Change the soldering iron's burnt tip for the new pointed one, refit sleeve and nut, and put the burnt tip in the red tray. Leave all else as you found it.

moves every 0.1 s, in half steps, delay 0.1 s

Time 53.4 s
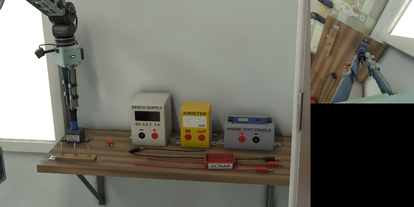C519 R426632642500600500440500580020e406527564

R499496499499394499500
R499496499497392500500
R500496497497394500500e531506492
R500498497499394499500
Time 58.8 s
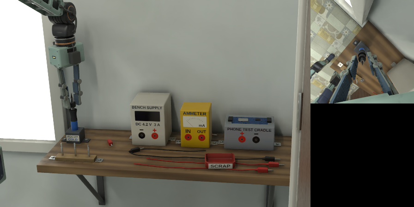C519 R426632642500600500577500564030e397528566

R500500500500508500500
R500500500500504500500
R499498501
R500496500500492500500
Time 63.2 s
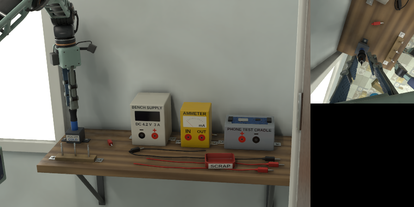C519 R426632642500600500535500406030e425533559

R500500500500606500500
R501500501500606500500
R500500500501606501500
R500498500501606501500
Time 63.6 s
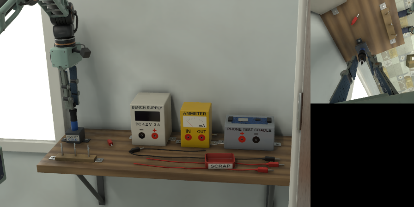C519 R426632642501600500458500409030e420530561

R500498500501606501500
R500500500501606501500e483494502
R501500499500604500500
R500500500500604500500
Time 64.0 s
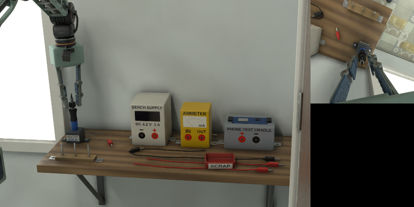C519 R426632642500600500405500467030e415528561

R499500501503604500500
R500500500503606500500
R500498500501606501500
R501498501501606501500
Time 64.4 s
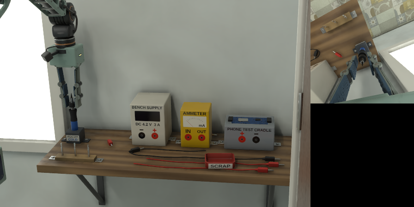C519 R426632642501600500410500544030e410527563

R500500500501604501500
R500500500501608501500
R500500500500606500500
R500500500500604500500
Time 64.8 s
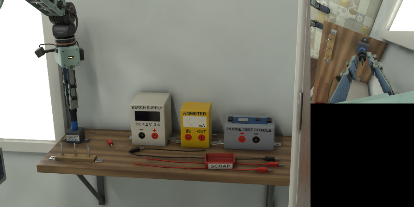C519 R426632642500600500470500596030e404527564

R499500499503604500500
R500500500503604500500
R500498500501606501500
R500500500501598501500
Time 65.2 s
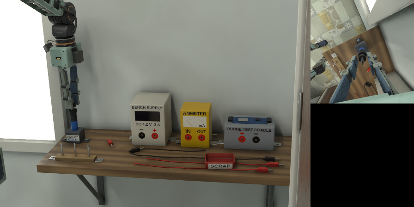C519 R426632642500600500547500588030e399528566

R500500500500562500500
R500500500500524500482
R500502500500508500500
R500500500
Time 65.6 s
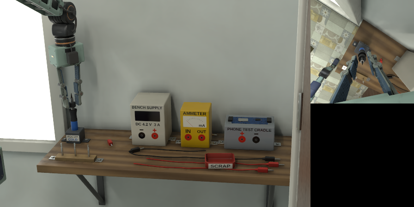C519 R426632642500600500583500556030e396529567

R500498500
R500496500500494500500
R500496500500456500500
R500498500499416499500
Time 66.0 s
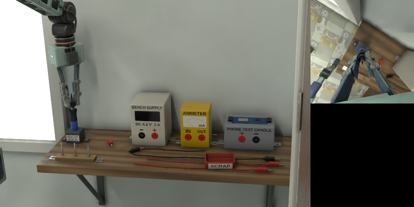C519 R426632642500600500583500556020e396528567

R500500500499398499500e528492492
R500500500499392499490
R501498499499392499500
R500500500497396500500
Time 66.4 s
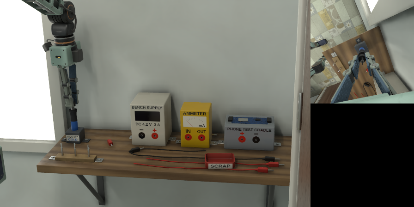C519 R426631642501600500526500597020e401527565

R500500500497396500500
R500502500497392500500
R500500500500392500500
R500500500500394500500
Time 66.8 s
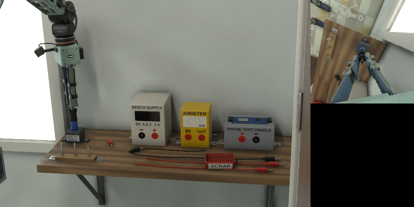C519 R426631642501600500449501586020e406527564

R500500500499394499500
R500500500497394500500
R500500500497392500500
R501500499499392499500
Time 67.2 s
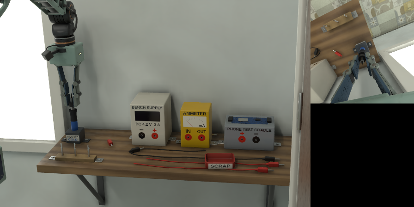C519 R426631642500600500403500523020e411527562

R500500500499394499500
R500500500499392499500
R500502500499396499500
R499502499497396500500
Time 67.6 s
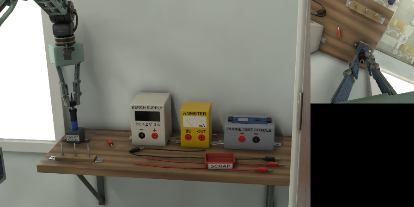C519 R426631642501600500423501436020e417528561

R500500500497394500500
R500500500500394500500e530512494
R500500500500396500500
R501500499499396499500
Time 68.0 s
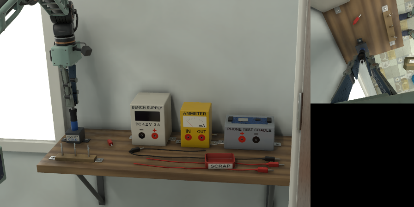C519 R426631642500600500483500402020e422530560

R500500500499394499500
R499500499500394500500
R499502499499394501500
R500502500497402500500
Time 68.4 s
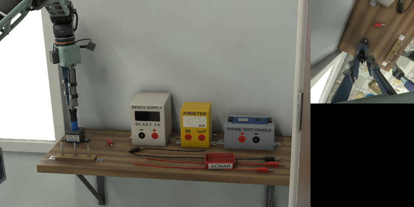C519 R426631642501600500558500419020e426532558

R500500500499440499500
R501500499500478500500
R500498500
hold
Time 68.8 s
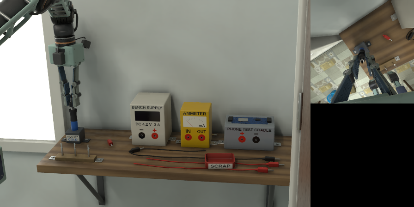C519 R426631642501600500589499455020e428534558

hold
R499504499
R500508500501502499510
R501508499
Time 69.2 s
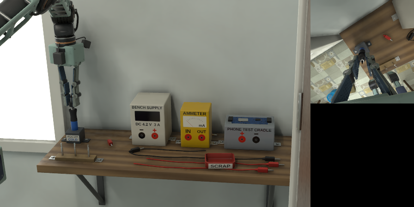C519 R426631642501600500589499455020e428535558

R501502499500510500500
R499500501500548500500
R499500501501586501500
R500498500501602501500
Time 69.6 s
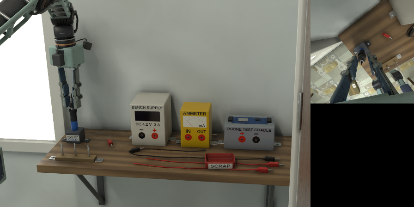C519 R426632642501600500581499441030e427534558

R501498501501604501500
R499498501501604501500e484492504
R500500500500604500500
R500500500500604500500
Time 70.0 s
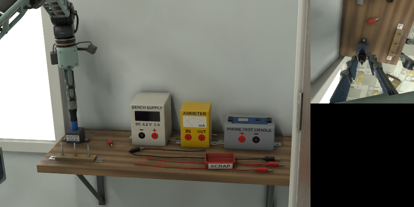C519 R426632642500600500515500401030e424532559

R500500500501606501500
R500500500501604501500
R501500499500604500500
R500498500500606500500
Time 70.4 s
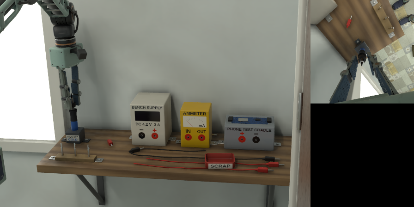C519 R426632642500600500440500420030e419530561

R500498500503606500500
R501500501503604500500
R500500500501604501500
R499500501501606501500
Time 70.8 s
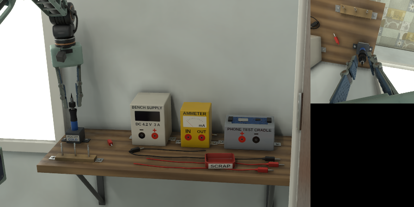C519 R426632642500600500400500497030e412528562

R500500500501604501500
R500500500501606501500
R500498500500604500500
R500498500500604500500
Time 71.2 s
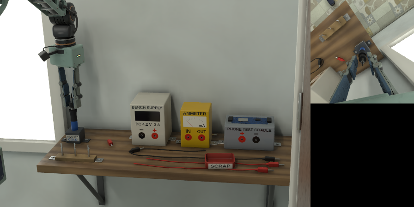C519 R426632642500600500421500562030e408527563

R500500500501606501500e483498505
R500500500503606500500
R501500499503608500500
R499500501501606501500
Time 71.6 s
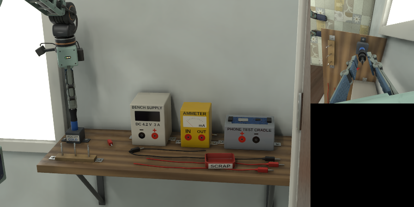C519 R427632642500600500489500599030e403527565

R500500500501604501500
R500500500501606501500
R499500499500598500500
R500500500500564500500
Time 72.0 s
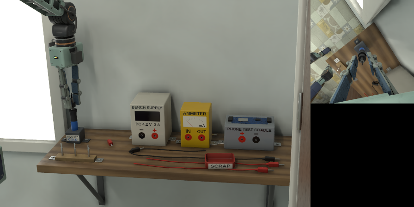C519 R426632642500600500563500577030e398528566

R500502500500524500482
R500500500500506500500
R500500500500504500500
R500498500
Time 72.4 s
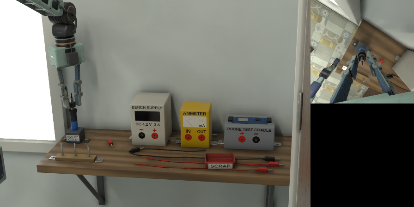C519 R426632642500600500584500555020e396528567

R500494500500492500500
R500494500500454500500
R500498500499416499500
R500502500499396499500
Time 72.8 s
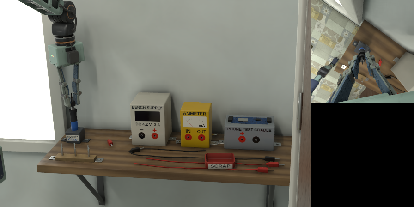C519 R426631642500600500576500566020e397528566

R500500500499394499490
R500500500499396499500
R500500500497394500500
R500500500497392500500
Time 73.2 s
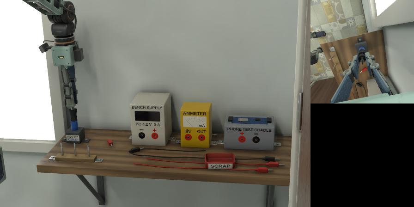C519 R426631642501600500507500600020e401527565

R500500500499394501500
R500500500500394500500
R500500500499396499500
R500500500499394499500e531504492
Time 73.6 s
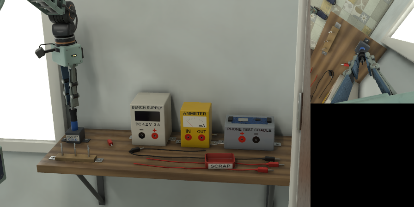C519 R426631642500600500433500574020e407526563

R500500500497392500500
R501500499497394500500
R500500500499394499500
R500500500499394499500
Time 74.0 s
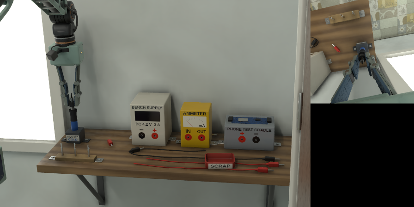C519 R426631642500600500400500502020e413527562

R500502500497396500500
R500502500497394500500
R500502500500392500500
R501498499500392500500
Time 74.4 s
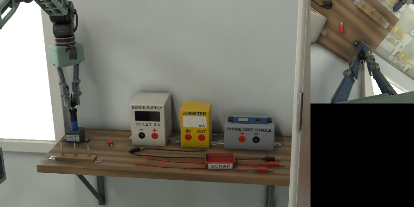C519 R426631642501600499429500430020e418529561

R500498497499396499500
R499502499499394499500
R500502500500394500500
R500500500499394501500
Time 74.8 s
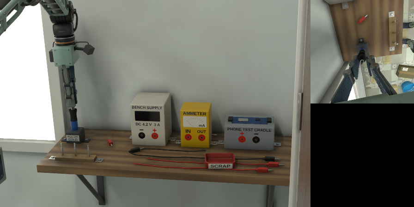C519 R426631642501600500512500401020e424531559

R500500500499394499500
R499500499499392499500
R499502499499400499500e523516495
R501500499500440500500
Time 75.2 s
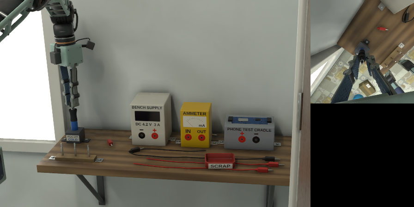C519 R426631642501600500580500440020e428534558

R500500500500480500500
hold
hold
hold
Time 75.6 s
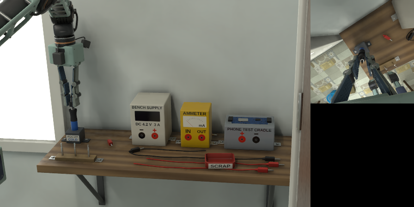C519 R426631642501600500589499455020e429535558

R500504500
R500508500500500500510
hold
hold
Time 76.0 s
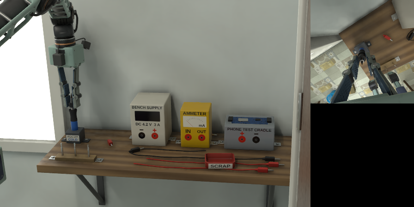C519 R426632642501600500589499455028e429535558

hold
R500498500
R500486500
R499472499503500500496
R499476499510502496500
